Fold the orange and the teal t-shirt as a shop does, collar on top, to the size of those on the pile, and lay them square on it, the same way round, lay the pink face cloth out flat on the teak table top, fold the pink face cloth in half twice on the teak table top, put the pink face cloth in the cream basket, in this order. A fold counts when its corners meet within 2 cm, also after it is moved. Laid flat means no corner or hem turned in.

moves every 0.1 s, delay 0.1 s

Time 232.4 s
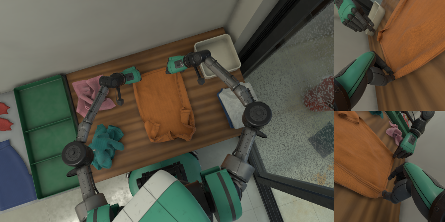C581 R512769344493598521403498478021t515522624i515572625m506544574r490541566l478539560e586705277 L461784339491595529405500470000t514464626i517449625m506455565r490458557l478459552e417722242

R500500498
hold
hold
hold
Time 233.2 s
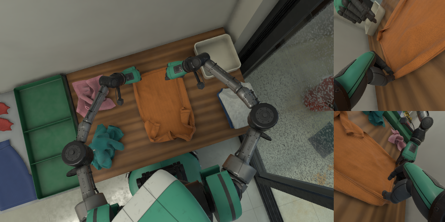C581 R511766334496599515403499478021t515522624i515572625m506544574r490541566l478539560e590703275 L461784339491595529405500470000t514464626i517449625m506455565r490458557l478459552e417722242

R494501449495499499500e520493486
R493502446495499498500e518495487
R493502445495500498500e517497487
R493503446494500498500e514498489
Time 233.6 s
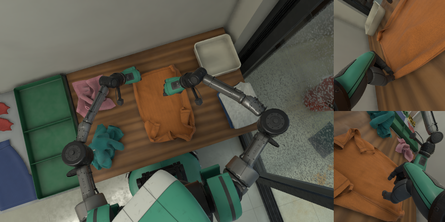C581 R509767313497600509403500477021t515522624i515572625m506544574r490541566l478539560e597701270 L461784339491595529405500470000t514464626i517449625m506455565r490458557l478459552e417722242

R492503448494500499500e509498492
R492506451494499498500e506498495
R492506456494499498500
R493508461494499498500
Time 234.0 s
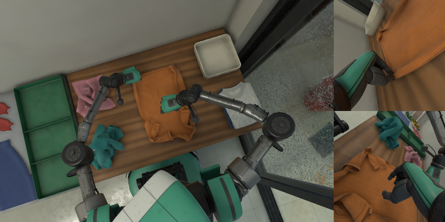C581 R506769292500600502403500476021t515522624i515572625m506544574r490541566l478539560e602700266 L461784339491595529405500470000t514464626i517449625m506455565r490458557l478459552e418722242

R493512467493499498500
R494517472492498498500
R494523478492498498500
R495525482492498498500e488507510
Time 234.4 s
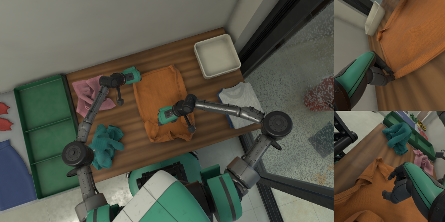C581 R503775279503600492403501474021t515522624i515572625m506544574r490541566l478539560e601701267 L461784339491595529405500470000t514464626i517449625m506455565r490458557l478459552e418722242

R496525486494499498500e487505510
R497521490495499499500
R498513495
hold
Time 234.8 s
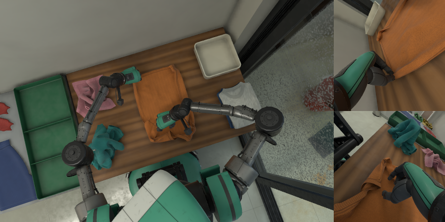C581 R501784274505598484404501473021t515522624i515572625m506544574r490541566l478539560e596704271 L461784339491595529405500470000t514464626i517449625m506455565r490458557l478459552e417722242

hold
hold
R502499490499500500500
R504499480498499499500
R507499472496499499500
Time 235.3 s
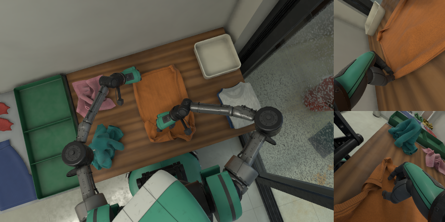C581 R501785272505598483404500473021t515522624i515572625m506544574r490541566l478539560e596705271 L461784339491595529405500470000t514464626i517449625m506455565r490458557l478459552e417722242

R508499469496499499500
R509500466495499499500e507499494
R508500465495499498500e507499495
R507499468494499498500e508506494
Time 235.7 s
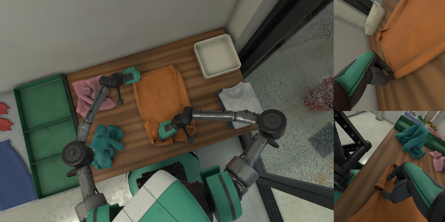C581 R505785260507597478404500471021t515522624i515572625m506544574r490541566l478539560e599705269 L461784339491595529405500470000t514464626i517449625m506455565r490458557l478459552e417722242

R507499472494499498500e507509494
R506499480494499499500e506507495
R504498486495499499500
R502492492
